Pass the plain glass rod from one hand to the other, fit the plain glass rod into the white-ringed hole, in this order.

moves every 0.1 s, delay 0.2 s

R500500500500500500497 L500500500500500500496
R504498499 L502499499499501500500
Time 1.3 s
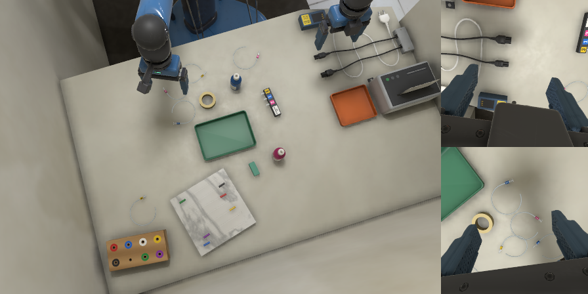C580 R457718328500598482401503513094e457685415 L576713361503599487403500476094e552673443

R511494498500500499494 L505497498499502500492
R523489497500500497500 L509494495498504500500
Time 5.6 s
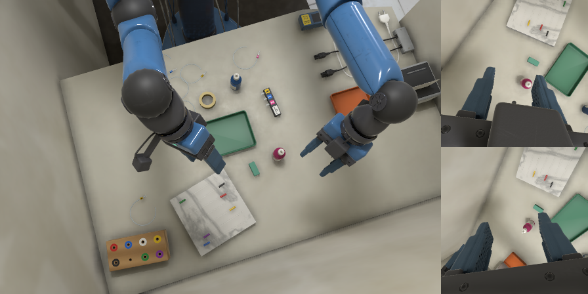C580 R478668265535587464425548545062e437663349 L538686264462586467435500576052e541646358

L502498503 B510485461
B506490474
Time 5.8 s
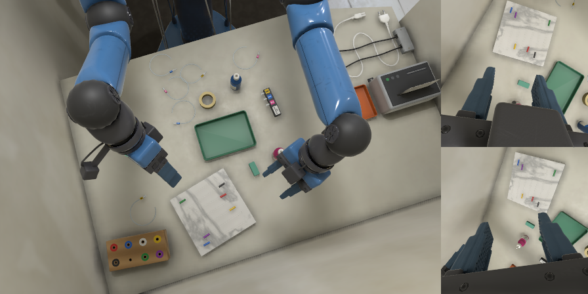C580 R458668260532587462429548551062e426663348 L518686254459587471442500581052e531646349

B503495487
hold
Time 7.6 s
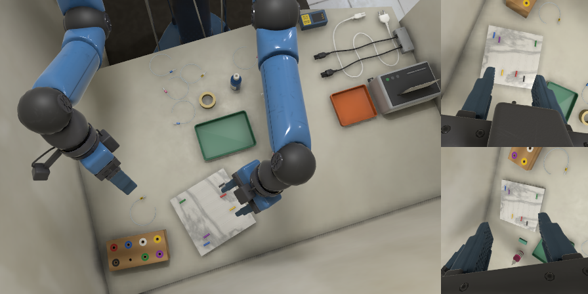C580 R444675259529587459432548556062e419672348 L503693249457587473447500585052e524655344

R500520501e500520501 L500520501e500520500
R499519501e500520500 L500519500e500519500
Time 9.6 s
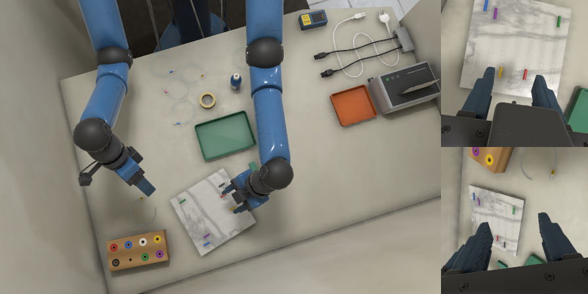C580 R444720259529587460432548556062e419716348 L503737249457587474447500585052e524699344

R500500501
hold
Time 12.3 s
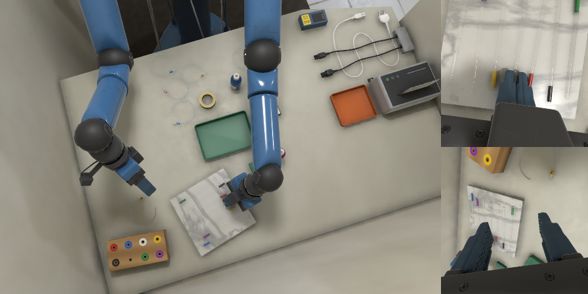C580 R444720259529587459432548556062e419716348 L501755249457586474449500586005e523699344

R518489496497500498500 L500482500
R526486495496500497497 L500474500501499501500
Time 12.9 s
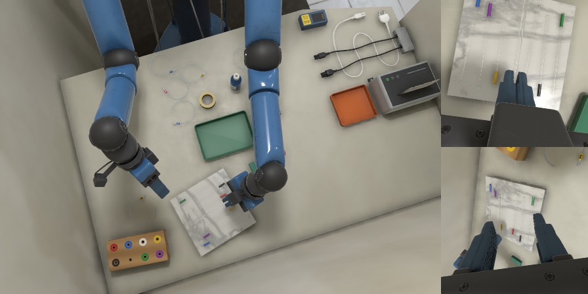C580 R458713256532582453435556552047e426713346 L500739249454585476446495584005e523697343

R531484493496500497500 L495459502509494513500
R530484493496501497500 L495465502509494513500
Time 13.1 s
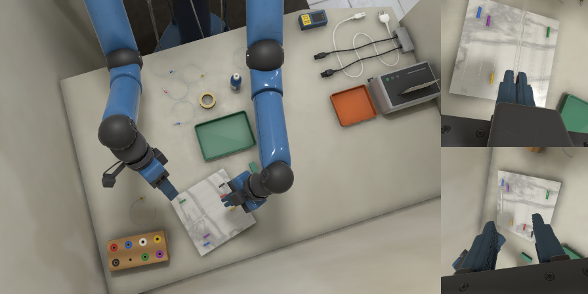C580 R465709254535579450437559550044e429711345 L499729249448582478444486582005e525694340

R528489492496501497500 L494470502509494514500
R525494491496500497497 L494474502509495513500
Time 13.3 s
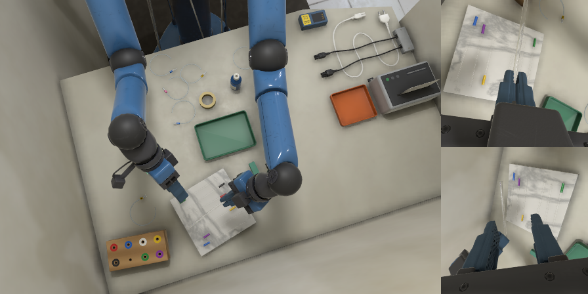C580 R472706253536577448439562549044e432709344 L498721249441578481442475578005e526691339

R521499489497500498500 L496482502507496510500
R518502489498500499500 L498488501504497507500
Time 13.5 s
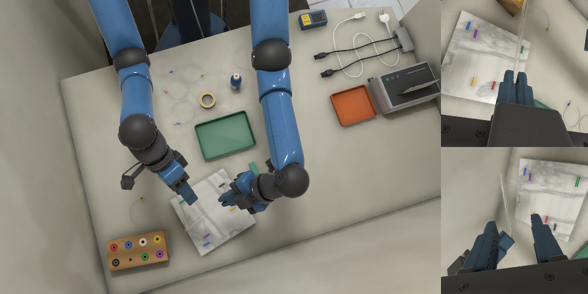C580 R478704251538575446440565547041e434708343 L497716250434573484442464573005e528688337

R513503492498500499500 L499495501
R508502496 L500498500
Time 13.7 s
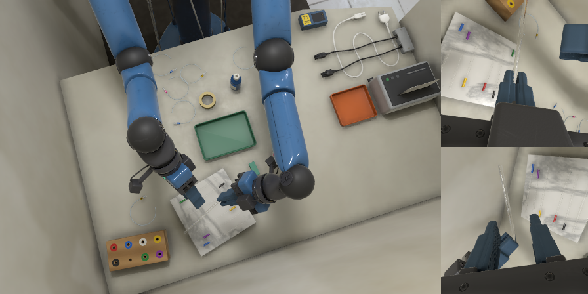C580 R482705248538574444441566547041e436706342 L496713250430570484442458570005e529687337

R504501498
hold
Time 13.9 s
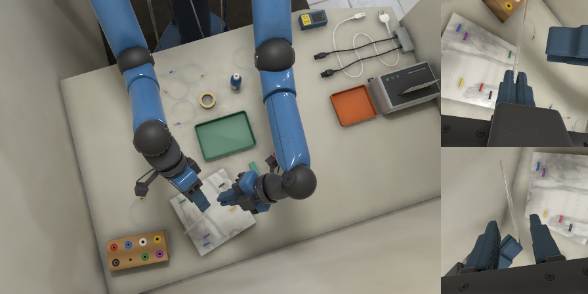C580 R484705247539573444441567546041e437706343 L496712250430569485443457570005e529687337

hold
hold
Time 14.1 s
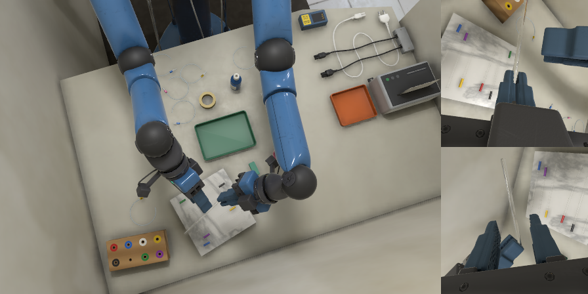C580 R484705247539573444441567546041e437706342 L496712250430569485443457570005e529687337

hold
hold
R499499501
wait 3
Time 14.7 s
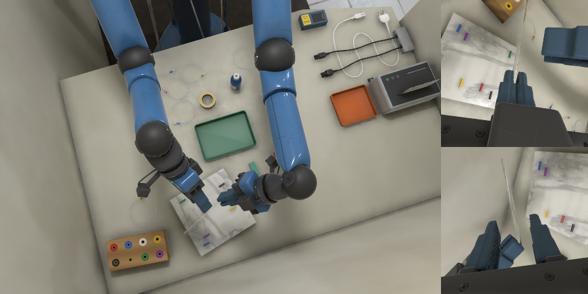C580 R484705247539573444441567546041e437706342 L496712250430569485443458570005e529687337

R501502499500500500493
R502504497500500500486
R503506495
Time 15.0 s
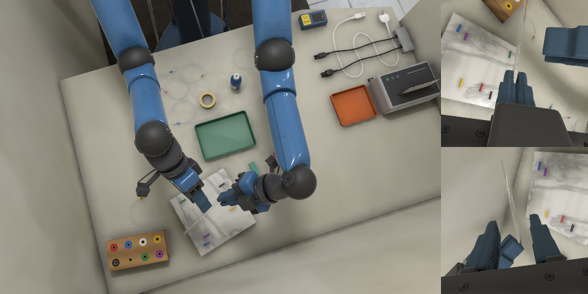C580 R484705247539573444441567546041e437706342 L496712250430569485443458570005e529687337

R505508493500501500479
R506510492
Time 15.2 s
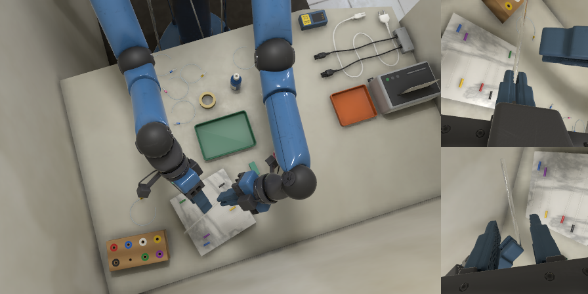C580 R485707246539573444441567546035e437706342 L496712250430569485443458570005e529687337

R506511492499500499496
R505510492
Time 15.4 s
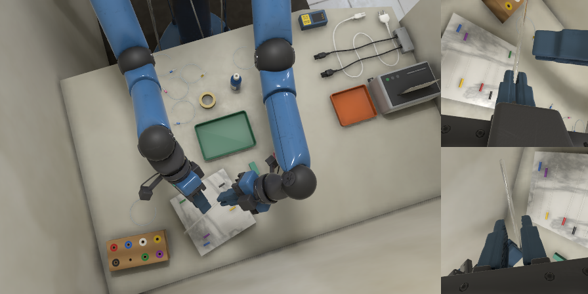C580 R486709244538573444442567546020e438705342 L496712250430569484443458570005e529687337

R505509493
R504507495
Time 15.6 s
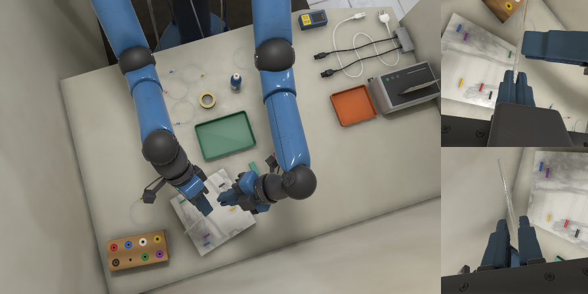C580 R487711242539572443442567546016e438705342 L496712250430569484443458570005e529687337

R503505497
hold
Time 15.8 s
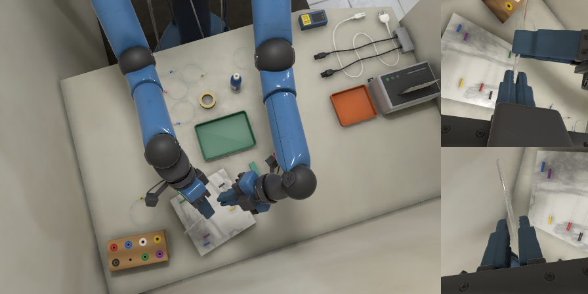C580 R488713241539572443442567546016e438704341 L496712250430569484443458570005e529687337

hold
R500499500500501500484
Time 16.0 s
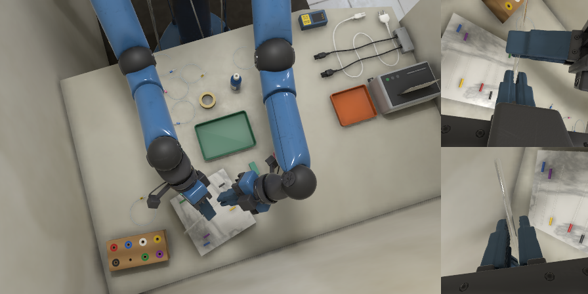C580 R489714240539572443442567546016e439704341 L496712250430569485443458570005e529687337

hold
hold
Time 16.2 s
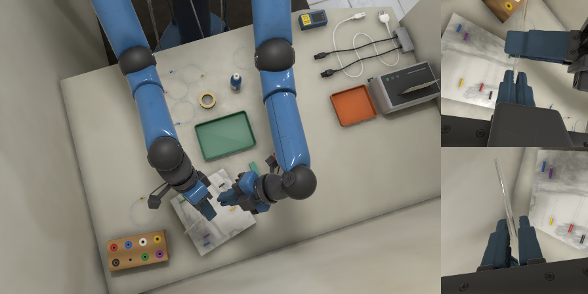C580 R489714240539572443442567546016e439704341 L496712250430569485443458570005e529687337

hold
hold
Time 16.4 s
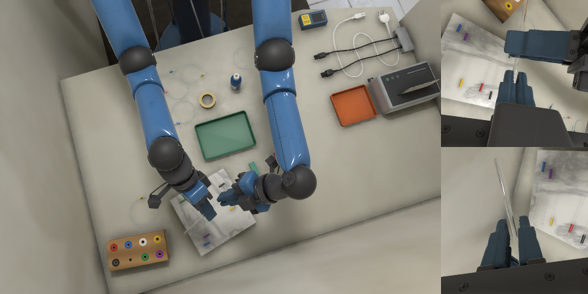C580 R489714240539572443442567546013e439704341 L496712250430569485443458570005e529687337

hold
hold
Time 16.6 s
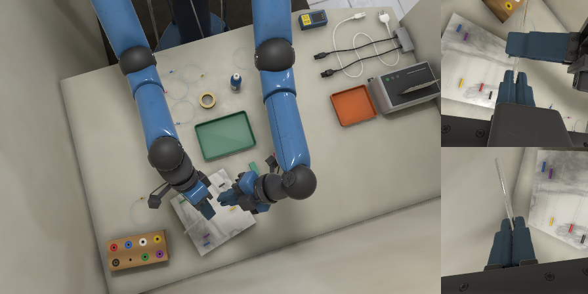C580 R489714240539572443442567546005e439704341 L496712250430569485443458570005e529687337

hold
L500500500500500500519
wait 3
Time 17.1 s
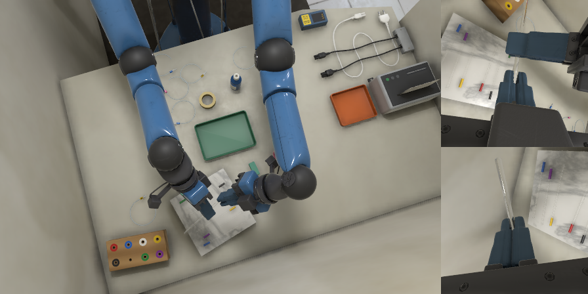C580 R489714240538572443442567546005e439704341 L496713250430569485443457570005e529687337

L499499501
hold
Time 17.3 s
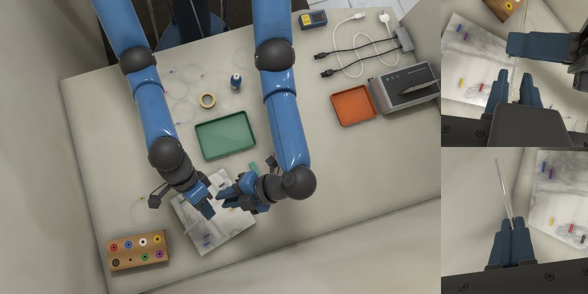C580 R489714240539572443442567546005e439704341 L496713250430569485443457570024e529687337

L502498501500500500503
L506494501
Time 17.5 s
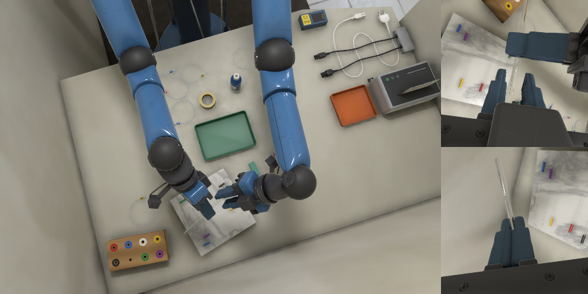C580 R489714240539572443442567546005e439704341 L496712250430569485443458570024e529687337

R499500500499500501500 L510491501500499500500
R497500499498500502500 L514489500500498499500
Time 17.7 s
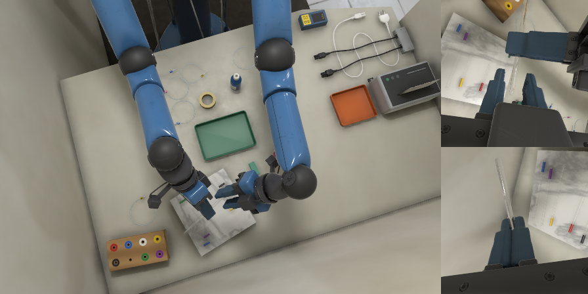C580 R489714240539572443442567546005e439704341 L497711250430569485443457570027e529687337

R492499497496500504500 L513496494499494498500
R485498494493500508500 L508508485498490497500
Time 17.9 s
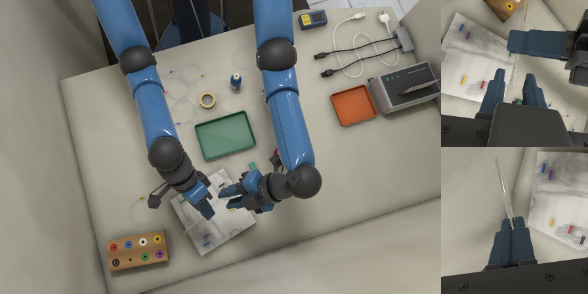C580 R488714240537572442441567545005e439705342 L500709250430570484441458569027e531686337

R480498491490500511500 L501520478498487495500
R477498488488500513500 L497527473497484494500
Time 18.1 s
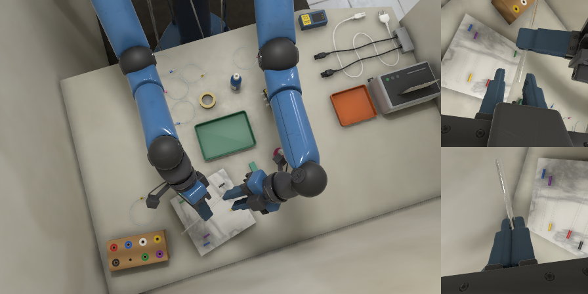C580 R485714238534571438438566542005e438705342 L502711247433571478436460565027e531687337

R475498488488500514500 L496530472497483493500
R475499489488500514500 L497529473497483494500
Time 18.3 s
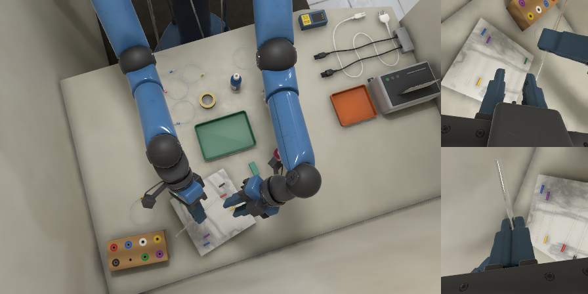C580 R480714236527568432431563536005e437707343 L502717241440573469427464558027e528688338

R475500488487500514500 L498524477497486495500
R476502488487500513500 L498517484498490496500
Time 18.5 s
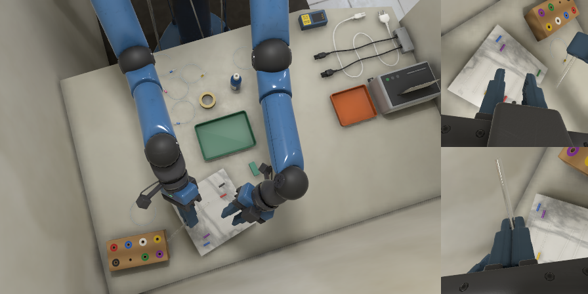C580 R475713233520564426425558530005e436709345 L501723235448575461418469549027e526688338

R476503489487500513500 L499508491498494497500
R476505489487501514500 L499503497499497499500
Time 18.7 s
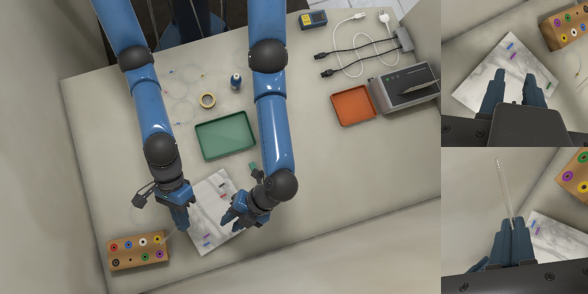C580 R469714230514558420419553524005e435711346 L501727231453576456414472543027e524688337

R476504489487501514500
R477505490487500514500 L500499500
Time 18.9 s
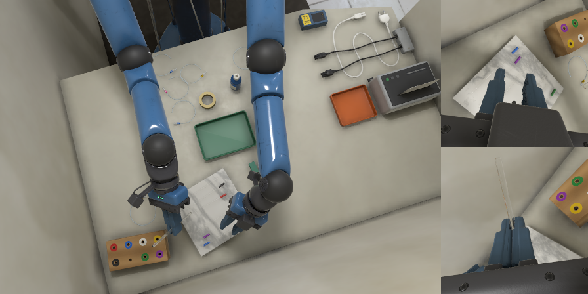C580 R464715228508551414414547520005e434713348 L501728231455576454413473541027e523688337

R477504490487500514500
R476504489487500513500
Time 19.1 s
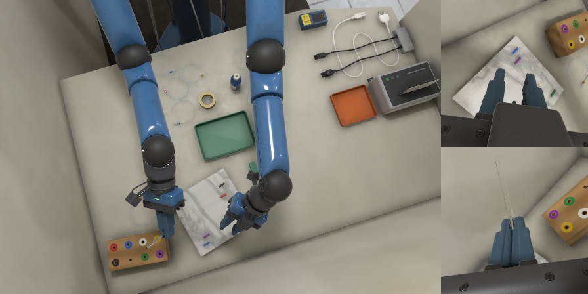C580 R459716225503543410409539515005e432715350 L501728231455576454413473541027e523688337

R476504489487500513500
R477504490487500514500
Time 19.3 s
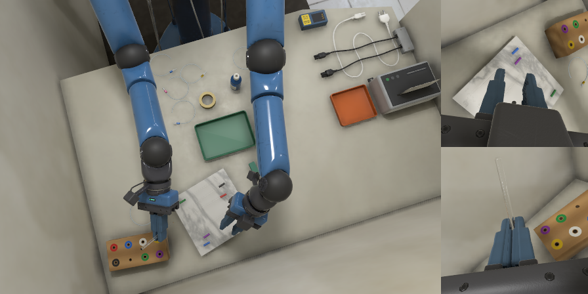C580 R454717222499534406406531512005e430717351 L501728230455576454413473541027e523688337

R477503490487500514500
R477504490487500513500
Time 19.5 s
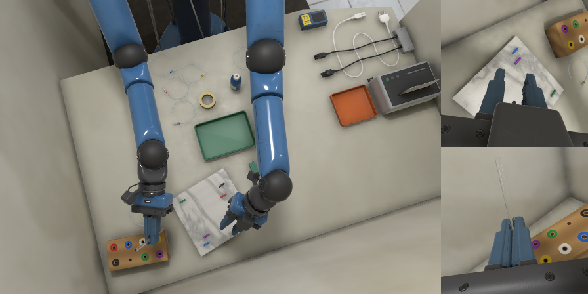C580 R448718220496524403403521510005e428718352 L501728230455576454413473541027e523688337

R478505491488500512500
R482507493490500511500
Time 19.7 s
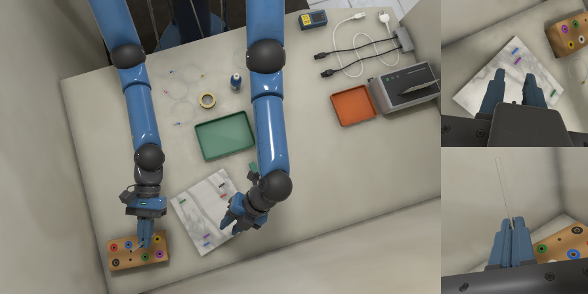C580 R443719218494514401401512508005e426718353 L501728231455576454413473541027e523688337

R487510495492500509500
R493515497495500505500
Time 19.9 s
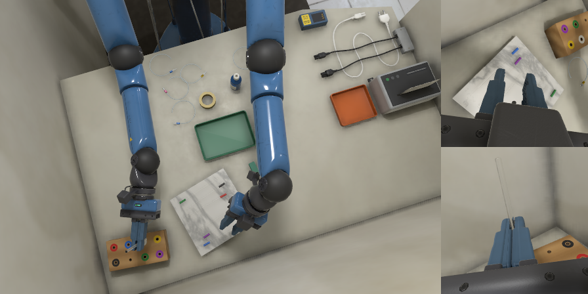C580 R439721216493505400400504507005e425718352 L501728230455576454413473541027e523688337

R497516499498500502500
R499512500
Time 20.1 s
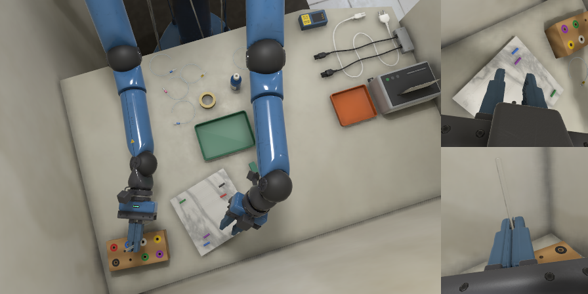C580 R437724215493501400400500507005e424718351 L501728230455576454413473541027e523688337

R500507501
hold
